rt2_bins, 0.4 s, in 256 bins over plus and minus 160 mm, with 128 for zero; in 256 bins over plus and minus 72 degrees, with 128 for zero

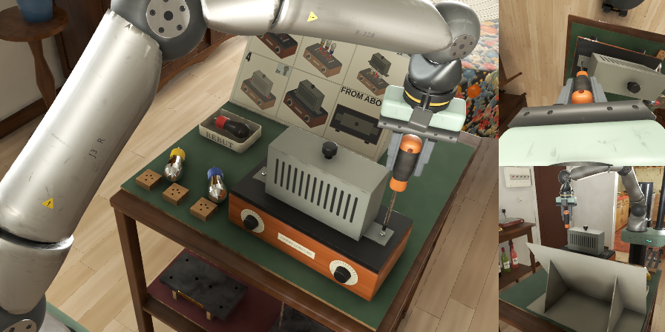R 560 -302 271, 0 0 -100, -26 97 0, 31. Camera -85 -407 794, 64 38 -67, 54 -84 3

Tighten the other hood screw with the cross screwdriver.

0 128 128 127 128 128 216 205
